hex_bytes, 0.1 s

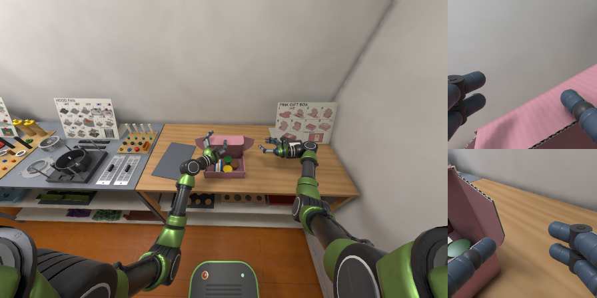R 241 642 618, -66 27 70, 73 0 69, 49, tips 0 -34 145, 12 33 147, -12 33 146. L -33 560 580, 26 -11 96, 84 52 -16, 71, tips 0 46 146, 12 -42 147, -12 -42 146. Base. Head 0 48. Camera 821, 0 74 67, 100 0 0

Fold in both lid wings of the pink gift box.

8047FB7F78008008009B68008008008008008008008008007AC82E81280383C7F9672800800800800800800800800800800800800800800
